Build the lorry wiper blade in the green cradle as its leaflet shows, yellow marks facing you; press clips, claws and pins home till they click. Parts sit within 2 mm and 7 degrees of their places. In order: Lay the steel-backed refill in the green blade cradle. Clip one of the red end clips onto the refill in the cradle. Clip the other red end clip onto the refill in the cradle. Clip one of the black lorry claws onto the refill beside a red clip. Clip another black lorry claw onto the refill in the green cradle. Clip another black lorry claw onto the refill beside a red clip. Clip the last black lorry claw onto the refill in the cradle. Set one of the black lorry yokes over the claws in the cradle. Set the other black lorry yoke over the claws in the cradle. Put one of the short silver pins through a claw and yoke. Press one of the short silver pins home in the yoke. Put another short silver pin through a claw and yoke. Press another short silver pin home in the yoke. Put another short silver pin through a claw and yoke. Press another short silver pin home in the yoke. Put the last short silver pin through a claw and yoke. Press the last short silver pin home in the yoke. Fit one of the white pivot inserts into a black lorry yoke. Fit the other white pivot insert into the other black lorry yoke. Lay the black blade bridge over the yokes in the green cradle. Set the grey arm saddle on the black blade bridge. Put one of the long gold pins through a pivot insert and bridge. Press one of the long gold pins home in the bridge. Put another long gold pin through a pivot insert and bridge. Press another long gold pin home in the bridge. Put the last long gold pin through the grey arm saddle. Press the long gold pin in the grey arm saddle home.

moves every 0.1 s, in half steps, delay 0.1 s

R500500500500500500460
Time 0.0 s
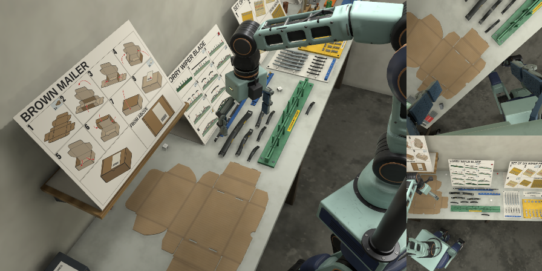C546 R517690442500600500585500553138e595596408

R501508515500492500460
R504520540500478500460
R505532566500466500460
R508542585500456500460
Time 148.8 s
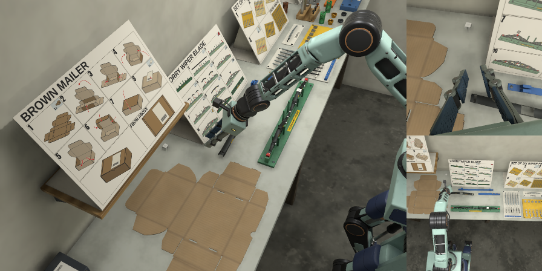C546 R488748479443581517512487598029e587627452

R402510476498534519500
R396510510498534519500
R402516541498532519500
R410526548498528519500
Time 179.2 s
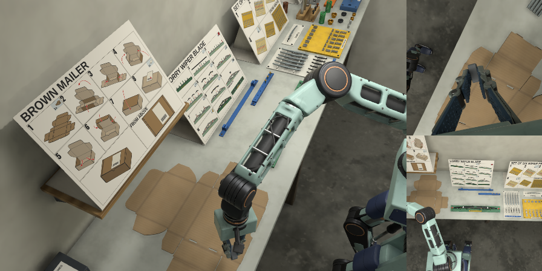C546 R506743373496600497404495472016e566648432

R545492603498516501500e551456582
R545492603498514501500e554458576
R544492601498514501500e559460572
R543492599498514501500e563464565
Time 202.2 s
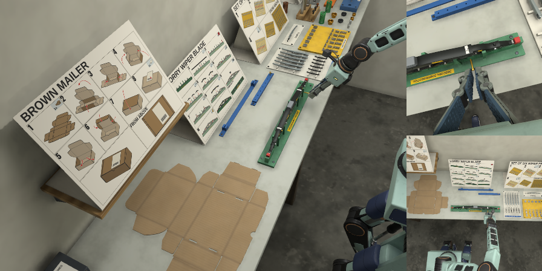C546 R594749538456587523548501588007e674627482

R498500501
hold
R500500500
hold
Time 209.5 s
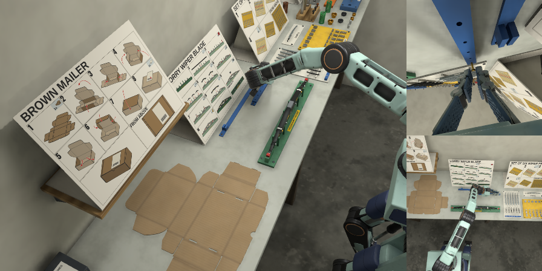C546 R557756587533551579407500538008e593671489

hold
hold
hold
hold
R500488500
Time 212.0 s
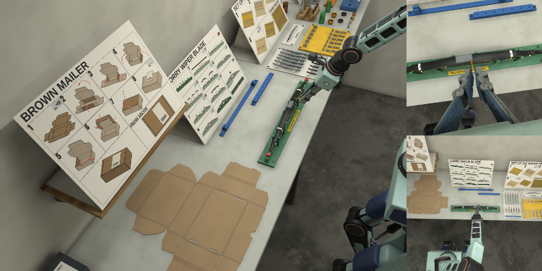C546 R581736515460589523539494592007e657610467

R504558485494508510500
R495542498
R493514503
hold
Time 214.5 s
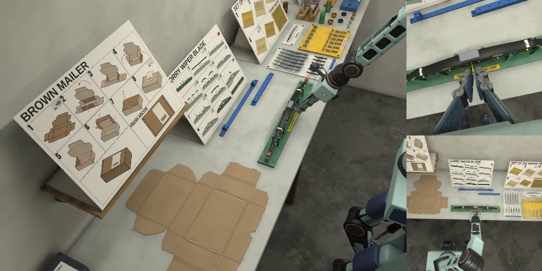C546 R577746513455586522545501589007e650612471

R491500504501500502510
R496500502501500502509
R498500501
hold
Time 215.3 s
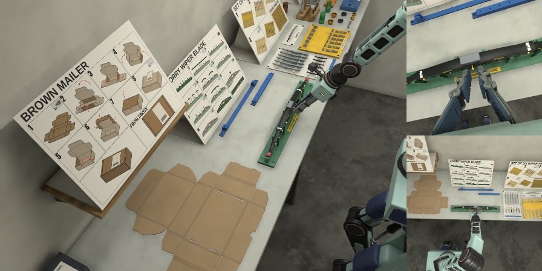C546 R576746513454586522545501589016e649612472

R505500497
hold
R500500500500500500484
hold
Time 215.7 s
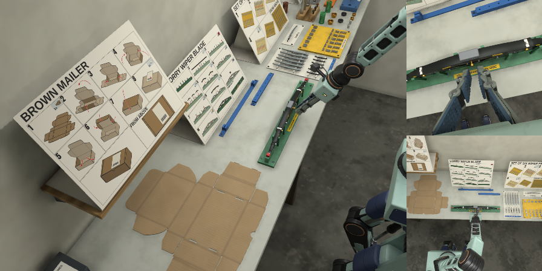C546 R578745513454586522545501589016e650612471

hold
hold
hold
R491500504
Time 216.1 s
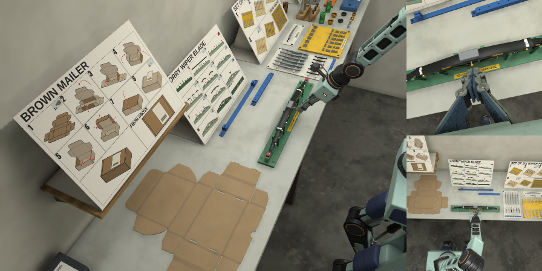C546 R578745513454586522545501589000e650612471

R484500508
R482500509
R480498510
R482500509
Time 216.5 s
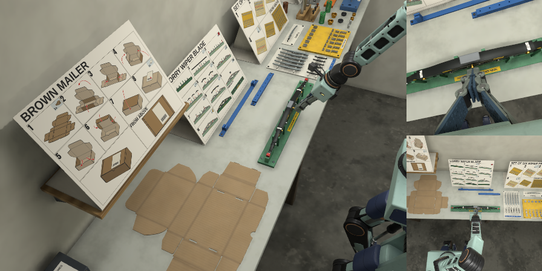C546 R576745514455586522545501589000e649612472

R486500507
hold
hold
R502500499
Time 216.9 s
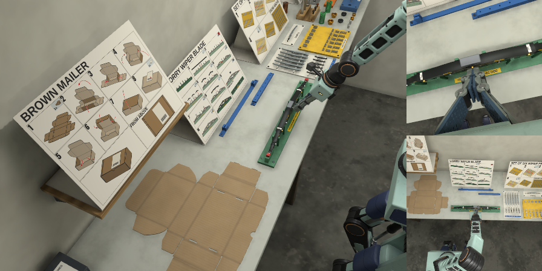C546 R575746514455587522546501589000e648613472

R516494492503500501540
R523472489502500499540
R523444487500500500540
R523428489498500501540
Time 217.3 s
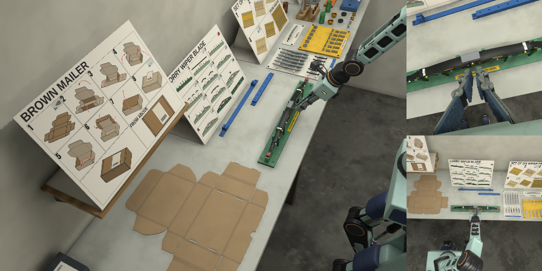C546 R578741513455586523546500589015e651610469

R524422491498500501540
R522434490500500500540
R517452490500498500540
R508474494500498500540
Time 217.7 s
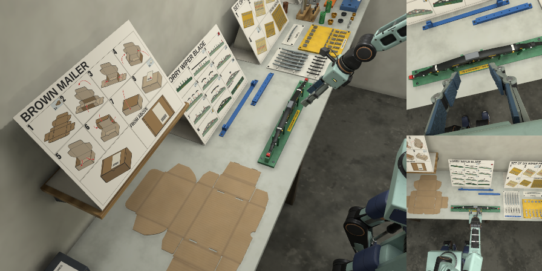C546 R583726510455586523546500589072e667607459

R503492501498500501540
R498500501498500501540
R500500500500500500531
hold
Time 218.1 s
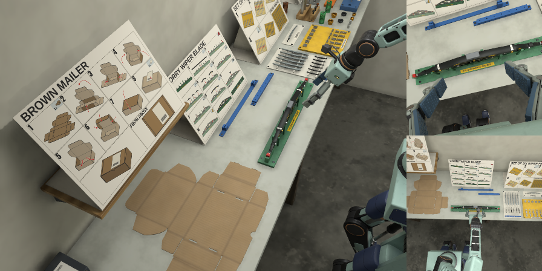C546 R583724510455586522545501589128e671607458

R500500500
hold
hold
hold
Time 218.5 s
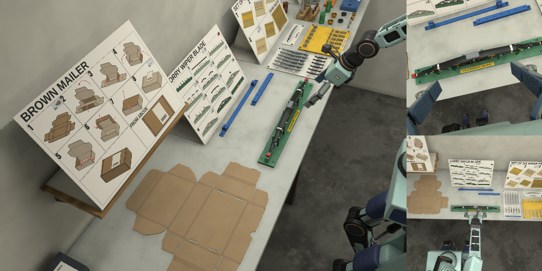C546 R583724510455586523545500589138e671607457

hold
hold
hold
hold
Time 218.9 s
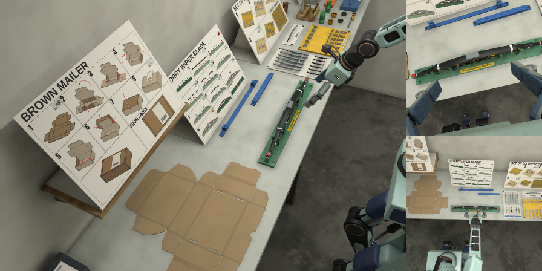C546 R583724510455586523545500589138e671607457

done
